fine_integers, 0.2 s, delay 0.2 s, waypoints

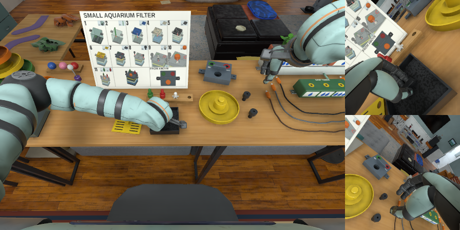R 429 -267 232, 1 0 -100, 97 -26 1, 24, tips 12 21 104, 20 57 105, 5 58 105. L 414 30 25, 0 0 -100, -100 3 0, 7, tips 13 -28 104, 19 -48 105, 5 -47 105. Base. Head 0 54. Camera 86 0 547, 55 0 -83, 0 -100 0
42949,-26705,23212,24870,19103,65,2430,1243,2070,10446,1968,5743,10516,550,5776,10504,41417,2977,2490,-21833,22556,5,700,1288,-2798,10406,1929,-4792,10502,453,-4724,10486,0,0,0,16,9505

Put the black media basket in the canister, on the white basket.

42945,-26661,23225,24868,19100,64,2389,1261,2107,10451,1965,5748,10514,547,5782,10501,41417,2977,6490,-21723,22712,7,0,1458,-4333,9850,1820,-4143,10241,432,-4044,10165,65,-67,0,-10,9494
